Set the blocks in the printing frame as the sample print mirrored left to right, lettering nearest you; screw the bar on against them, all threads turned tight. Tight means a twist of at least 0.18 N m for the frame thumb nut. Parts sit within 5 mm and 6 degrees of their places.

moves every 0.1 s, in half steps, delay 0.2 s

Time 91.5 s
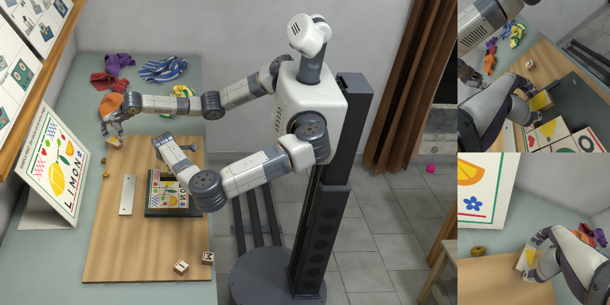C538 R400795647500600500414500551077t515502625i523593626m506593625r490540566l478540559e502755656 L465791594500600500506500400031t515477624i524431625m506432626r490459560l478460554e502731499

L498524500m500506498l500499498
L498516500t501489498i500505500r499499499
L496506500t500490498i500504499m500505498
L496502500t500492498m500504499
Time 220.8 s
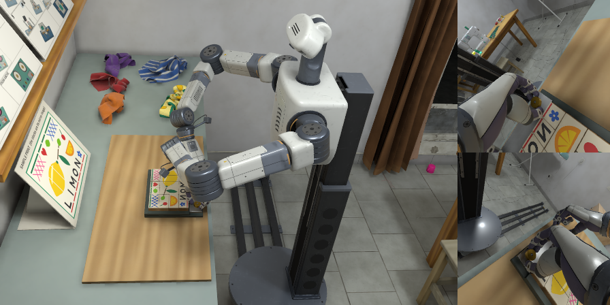C538 R490797599500600500552500415026t514527624i524567626m506567625r490542562l478540556e500721689 L493797556500600499407500536024t517473624i524433625m505434625r490457556l478458551e499722500

Rr500499501l501500501 L500500502
R500500500r500499501l500500501
Rt500504500i500494500m500495500r500498502l500499502 Lt498496500i500504500m501499500r500503510l501503509
Lm501498501
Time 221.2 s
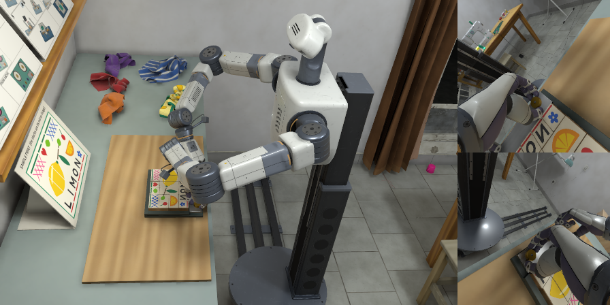C538 R490797599501600500555499417027t515526624i524568626m506567625r490542564l479540558e499721689 L493797556500600500406500533024t517473624i524433625m505435624r490457556l478458551e500723499

Rt500504500m500495500 L502498500i500505500
Ri499497499m500499499 Lt500493498i499504499m500503499l500500502
R500502500500512502500t502516495i498491497m500493497r500500498l501501498 L502500502500512500500t502478492i498511496m499511496r500499498l500500498
R500502500500544502500t503529489i497484494m500487494r500500497 L502500502500544500500t504465484i497517493m499517493r500500497
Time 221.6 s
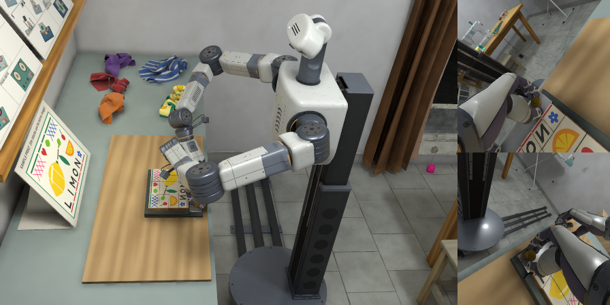C538 R490797599501600500555499417021t515528624i524564626m506564626r490540566l478539560e499721689 L493797556500600500406500534021t516471624i524435626m506433625r490460565l479461559e500722499

R500500502502574500500t504531487i497483494m500486494l501500497e525480538 L502498502500574500500r500500497l501500497e483482539
R502500502500582500500t505529488r500500497l501500497 L502498502500582500500t502466484i498518493r500500497l501499497
R502500500500578500500t508526490r500500497e531506535 L500498500500578500500t499466484i498520493m500513494r500500497
R500500498500572500500t510525491i497486495r500500497l500500498e543542536 L498498498500572500500t495468485m500511495r500500497l500500498
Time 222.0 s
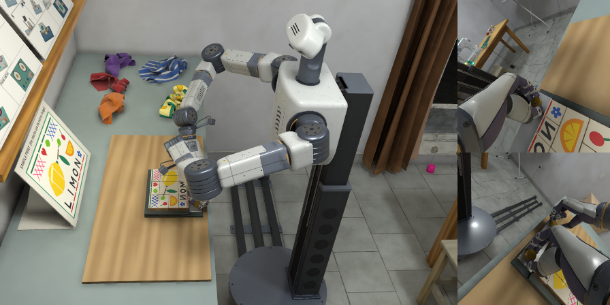C538 R490797599500600501530501405017t511531623i524562625m506563625r490540564l479540558e502720693 L493797556500600500419500558016t520468623i523436625m505438624r490460563l479461557e498721503

R496500500500552500500t512522492i498489496m499487495r500500497l500500498 L498498498498550500500t492471487i497519493m501509496r500500497l500500498
Rt514519494i498492497m498489496l500500498 Lt490475489i497514495m501509496l500500498
Rt515516496i498494498m498491497r500501497l500501498 L500498502500504500500t488479492i498512496m501507497r500499498l500499498
Rt515513497i498495499m499492497l500501498 Lt487481492i498511496m501506497r500499498l500499498
